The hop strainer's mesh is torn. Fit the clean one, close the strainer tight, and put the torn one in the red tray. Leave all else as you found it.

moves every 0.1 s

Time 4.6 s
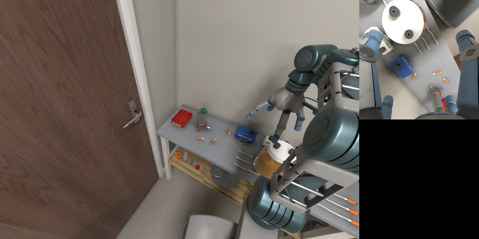C546 R595608351500600500405500533161t500407658i593500658m500593658r407500658e572552286

Rt500501500i499500500m500499500r501500500
R494500504500505500500t500512500i488500500m500488500r512500500
R484501510500513500500e482499503
R476503514500520500500t500511499i489500499m500489499r511500499e479499502
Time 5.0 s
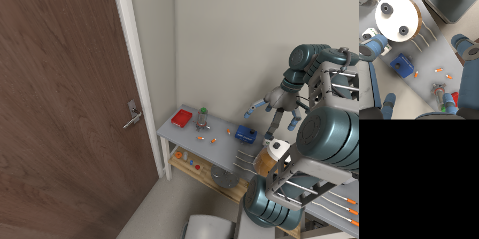C546 R590609354499600500410500544146t500418658i583500658m500583658r417500658e569552287

R472502514500523500500t500510499i490500499m500490499r510500499
R474500514500523500500t500511500i489500500m500489500r511500500
R472502517500524500500t500513500i488500500m500488500r512500500
R461507523500533500500t500513500i488500500m500488500r512500500
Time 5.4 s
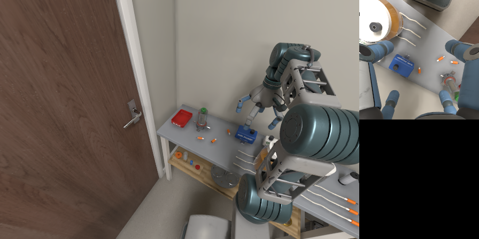C546 R578610361500600500433500574120t500431657i571500658m500571658r429500658e562552290

R450511530500543500500t500512500i488500500m500488500r512500500
R444515533500547500500t500512500i488500500m500488500r512500500
R444517533501548500500t500512500i488500500m500488500r512500500
R446520532501547500500t500512500i488500500m500488500r512500500
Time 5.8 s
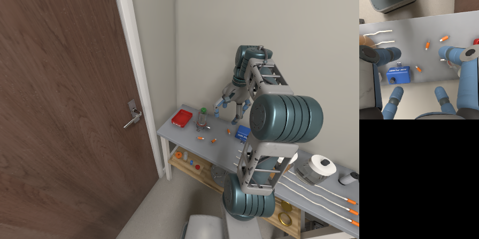C546 R558616373500600500487500599095t500445657i559500658m500559658r441500658e551554301

R447522531501546500500t500512500i488500500m500488500r512500500
R449523530500544500500t500512500i488500500m500488500r512500500
R454522527501540500500t500512500i488500500m500488500r512500500
R464518521501532500500t500512500i488500500m500488500r512500500
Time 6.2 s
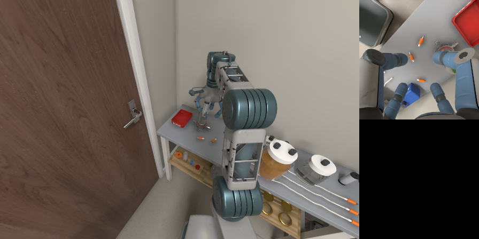C546 R534627386501600499555500583063t500461657i543500658m500543658r457500658e539558314

R475513515501523501500t500505500i487500500m500487500r513500500
R486507510501514501500t500505500i494500500m500494500r506500500
R492504506501507500500i494500500m500494500r506500500
R496501502501503500500t500507498i491500497m500491497r509500497
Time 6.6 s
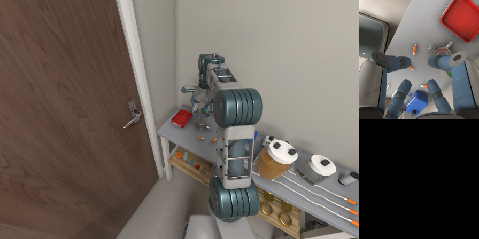C546 R528629390500600500570500572048t500467657i534500658m500534658r466500658e535561318

Rt500501500i497500500m500497500r503500500
R501500500
hold
hold
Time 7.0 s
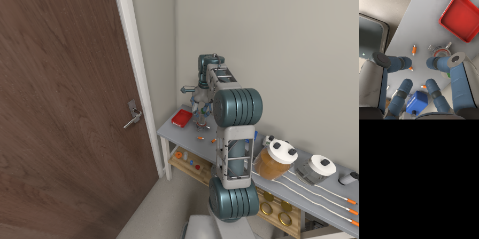C546 R528630390500600500570500571044t500469657i531500658m500531658r469500658e535561318

B509500500
B524500500
B537500500
B544500500
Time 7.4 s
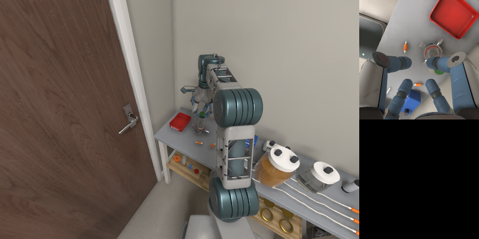C546 R528630390500600500570500571044t500468657i531500658m500531658r469500658e535561318

B542500500
B531500500
B514500500
hold
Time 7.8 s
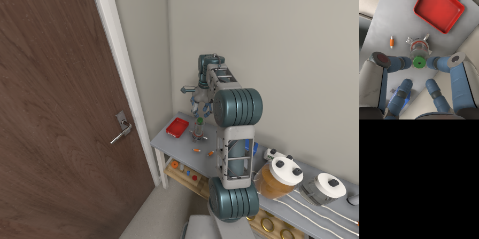C546 R528630390500600500570500571044t500468657i531500658m500531658r469500658e535561318

hold
hold
hold
hold
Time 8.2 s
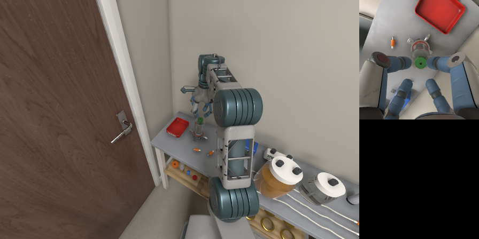C546 R528630390500600500570500571044t500468657i531500658m500531658r469500658e535561318

R501510501
R503521503500503500500
R503521503500518500500
R502514501500534500500
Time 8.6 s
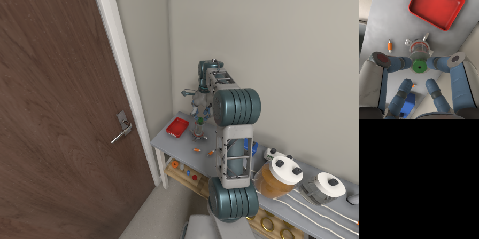C546 R529637391500600500582500558044t500468657i531500658m500531658r469500658e535562320

R500509500500543500500
R500508500500547500500
R500507500500549500500
R500506500500549500500
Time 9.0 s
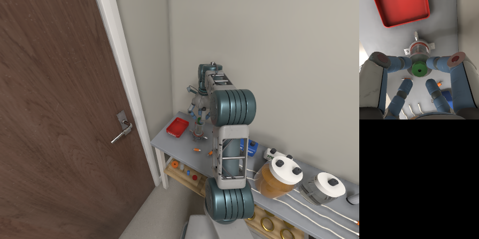C546 R529640391500600500600500492044t500468657i531500658m500531658r469500658e533563320

R500506500500549500500
R500506500500549500500
R500506499500546500500
R500506500500541499500
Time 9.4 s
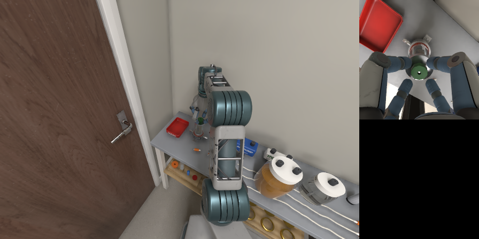C546 R529643391500600500571500430044t500468657i531500658m500531658r469500658e531564320

R500504500500532499500
R500502500501522500500
R500501500501513500500
R501501500500507500500
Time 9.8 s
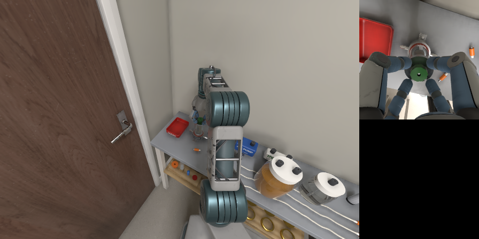C546 R529644391500600500548500412044t500468657i531500658m500531658r469500658e529565320

hold
R500500500500501500500
hold
hold
hold
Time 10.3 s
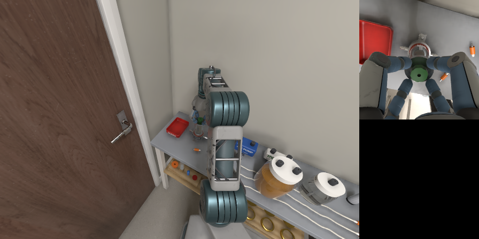C546 R529644391500600500546500411044t500468657i531500658m500531658r469500658e529565320

Rt500505500i495500500m500495500r505500500
hold
Rt500505500i495500500m500494500r505500500
Rt500505500i494500500m500494500r505500500
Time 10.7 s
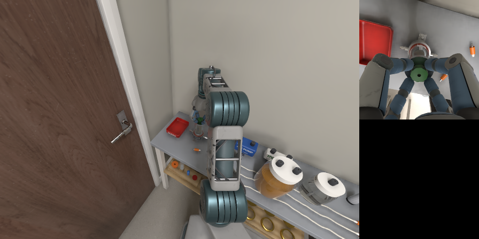C546 R529644391500600500546500411034t500474657i527500658m500526658r474500658e529565320

Rt500505500i495500500m500495500r505500500
Rt500505500i494500500m500494500r505500500
Rt500500499i500500499m500499500r503500500
Rt500510495i484500492m500484492r515500493
Rt500520489i469500482m500470482r530500483
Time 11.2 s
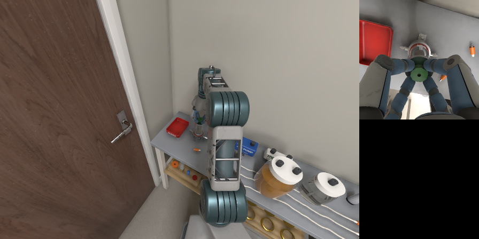C546 R529644391500600500546500411028t500476657i524500658m500523658r477500658e529565320

Rt500524487i464500478m500465478r534500478
R500499500500488500500t500519490i471500483m500472483r528500483
R500499500500467500500r527500484
R501499500500452500500i471500483
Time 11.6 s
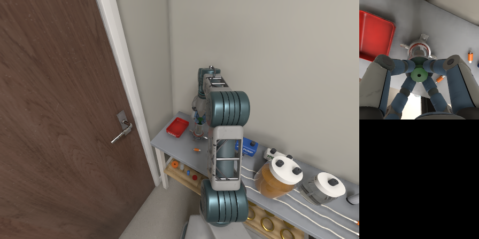C546 R529644391500600500564500423025t500477657i523500657m500521657r479500657e530564321

R500499500500447500500t500521489i467500480m500469481r530500481
R500499501500446500500t500524487i464500477m500466477r534500478
R500499501500445500500t500526485i461500473m500462474r537500474
R500499501500446501500
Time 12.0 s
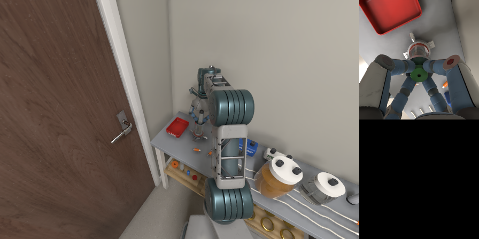C546 R529644391501600500598499482025t500477656i523500657m500521657r479500657e532564321

R500499501500446501500
R500499500500446500500
R499499500500446500500
R499499500500446500500
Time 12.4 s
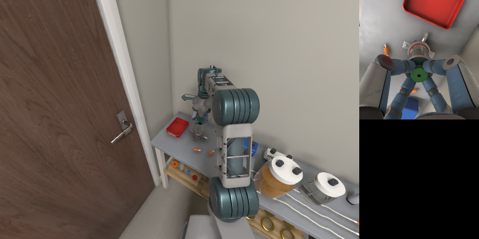C546 R529644391500600500575500566025t500477656i523500657m500521657r479500657e535563321

R499499500500446500500
R499499500499446500500
R500499500499446500500
R500499500500446500500
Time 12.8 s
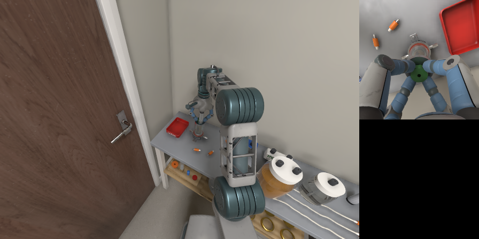C546 R529644392500600500505500600025t500477656i522500657m500521657r479500657e538563322

R500498499500446500500
R500498499499446500500
R500499499499446500500
R500499499500446500500e503500500
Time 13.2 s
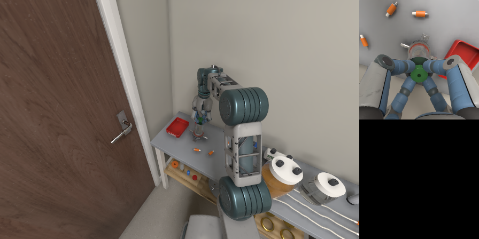C546 R529644391500600500440500580025t500477656i522500657m500521657r479500657e541563322

R500498499500446500500
R500498499500446500500
R500498499500446500500
R500498499500447500500
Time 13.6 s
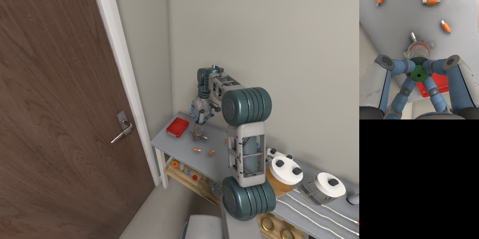C546 R529644392500600500400500502025t500477656i522500657m500521657r479500657e543564322

R500498499500447500500
R501498499500446500500
R501498499500446500500
R501498500500446500500
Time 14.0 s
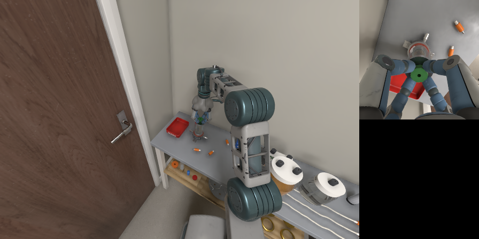C546 R529644391500600500422500437025t500477656i522500657m500521657r479500657e545565323

R501498500500446500500
R501498500501458500500
R501498500501480500500
Rt500525486i461499474m501462473r537499473
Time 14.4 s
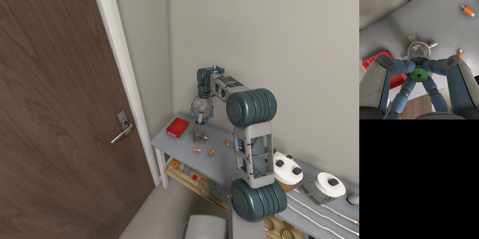C546 R529644391500600500479500402025t500477656i523500657m500521657r479500657e547565323

R501498500500500500500
hold
Rt500513494i479499489m501479489r521499489
Rt500501500i501500500m500501500r500500501
R501499500500504500500t500498500i502500500m500502500r498500500
R501499500500509500500t500496500i504500500m500504500r496500500
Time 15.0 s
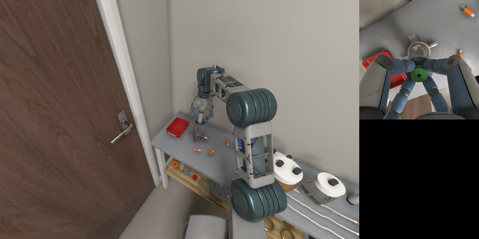C546 R529644391500600500477500403029t500476657i525500658m500524658r476500658e547565323

R500499500500520500500t500493500i507500500m500508500r492500499
R500500500500537500500t500493500m500508499r492500499
R500500500500549500500t500496501m500506500r494500500
R500500500500552500500m500502500r498500500
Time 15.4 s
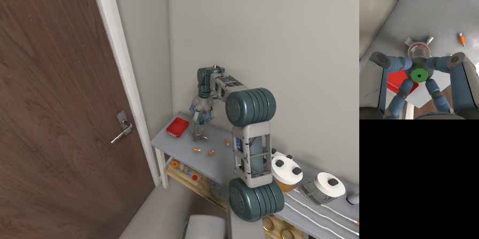C546 R529644392500600500434500425044t500469657i531500658m500531657r469500657e546565323

R499500499500552500500
R500500499500553500500
R500500500500553500500
R500500500500553500500
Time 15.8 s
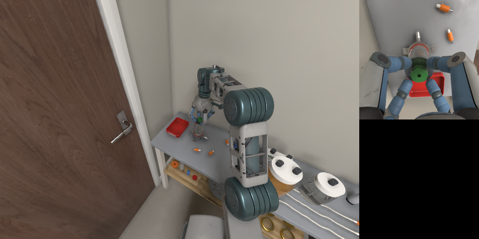C546 R529644391500600500400500493044t500469658i531500658m500532657r468500657e543564322

R500500500500553500500
R500500500500553500500
R500500500499552500500
R500500500499552500500
